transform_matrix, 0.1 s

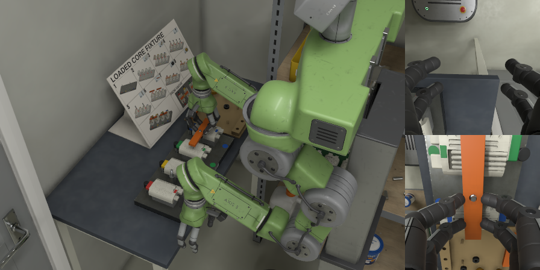R 456 -201 108, 0 0 -100, 100 6 0, 17, tips 19 -16 146, 18 18 146, -18 17 146, -18 -16 146. L 276 197 103, -1 0 -100, 0 100 0, 80, tips 19 48 146, 18 -48 146, -18 -48 146, -18 48 147. Base. Camera -150 957 1355, 33 -63 -70, -89 -45 -2
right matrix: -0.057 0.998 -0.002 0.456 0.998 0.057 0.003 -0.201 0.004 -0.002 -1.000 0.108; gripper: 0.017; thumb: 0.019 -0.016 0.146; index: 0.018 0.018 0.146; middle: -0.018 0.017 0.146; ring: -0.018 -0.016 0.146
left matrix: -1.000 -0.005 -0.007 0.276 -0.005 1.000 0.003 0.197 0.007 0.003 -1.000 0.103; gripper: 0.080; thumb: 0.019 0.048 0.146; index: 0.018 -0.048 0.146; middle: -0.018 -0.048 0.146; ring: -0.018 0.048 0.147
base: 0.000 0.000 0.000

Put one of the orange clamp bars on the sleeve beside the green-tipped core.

right matrix: -0.056 0.998 -0.001 0.457 0.998 0.056 0.003 -0.201 0.003 -0.001 -1.000 0.104; gripper: 0.003; thumb: 0.019 0.009 0.134; index: 0.018 -0.016 0.128; middle: -0.018 -0.015 0.128; ring: -0.018 0.015 0.129
left index: 0.018 -0.049 0.146; middle: -0.018 -0.049 0.146
